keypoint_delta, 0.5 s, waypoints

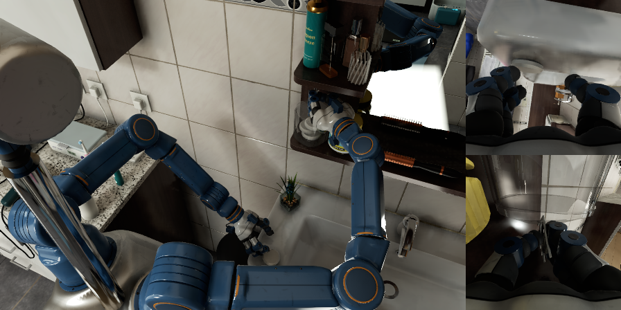R 183 666 826, -37 0 93, -93 0 -37, 0, tips 0 -12 116, 15 10 121, -15 10 121. L 27 1100 667, 68 64 -36, 33 16 93, 57, tips 0 41 116, 18 -40 118, -15 -37 117. Camera 1967, -5 72 69, 100 7 0

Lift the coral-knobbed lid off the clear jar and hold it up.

R500500500504501502496501498t500511493i500488494m500488494 L514496467506503520494497484t500509499i498491499m500489500
